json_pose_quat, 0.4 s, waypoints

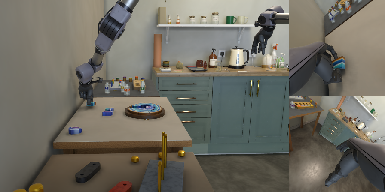R 344 -357 303, 0 0 -100, 100 0 0, 96, tips 15 -12 123, 26 105 124, 5 106 125, -16 106 122, -40 102 103. L 317 581 17, 0 0 -100, -99 -10 0, 14, tips 15 -25 108, 23 -65 109, 5 -43 69, -11 -40 61, -27 -38 56. Base. Camera -1198 334 375, 98 -4 -20, -4 -100 0
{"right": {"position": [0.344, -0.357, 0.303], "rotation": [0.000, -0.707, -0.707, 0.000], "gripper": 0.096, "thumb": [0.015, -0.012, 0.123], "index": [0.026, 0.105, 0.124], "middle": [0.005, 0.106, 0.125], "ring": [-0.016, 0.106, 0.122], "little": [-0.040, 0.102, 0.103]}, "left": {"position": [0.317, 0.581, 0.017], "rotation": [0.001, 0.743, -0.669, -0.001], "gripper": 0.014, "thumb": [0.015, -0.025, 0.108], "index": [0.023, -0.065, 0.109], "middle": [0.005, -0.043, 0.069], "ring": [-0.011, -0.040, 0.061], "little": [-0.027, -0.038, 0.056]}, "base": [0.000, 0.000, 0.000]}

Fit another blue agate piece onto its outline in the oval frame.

{"right": {"position": [0.344, -0.358, 0.303]}, "left": {"position": [0.301, 0.544, 0.048], "rotation": [0.003, 0.805, -0.593, -0.003], "gripper": 0.000, "thumb": [0.016, -0.033, 0.106], "index": [0.022, -0.058, 0.106], "middle": [0.005, -0.043, 0.065], "ring": [-0.011, -0.041, 0.057], "little": [-0.027, -0.039, 0.053]}}
